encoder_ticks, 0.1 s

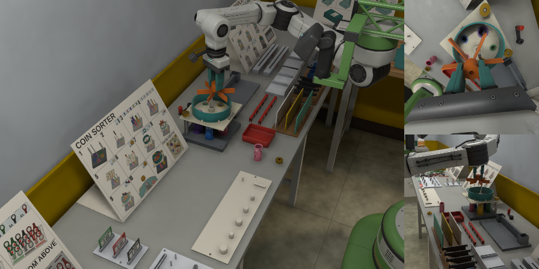R joints 24 102 -84 83 -79 98 -2, 812 182 236, 0 0 -100, 89 -46 0, 30. Torso joints 331. Base. Camera 228 1434 1098, 36 -70 -62, -89 -45 -1
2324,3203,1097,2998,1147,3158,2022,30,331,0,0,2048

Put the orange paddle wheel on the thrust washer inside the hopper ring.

2325,3203,1097,2999,1148,3157,2027,21,331,0,0,2048
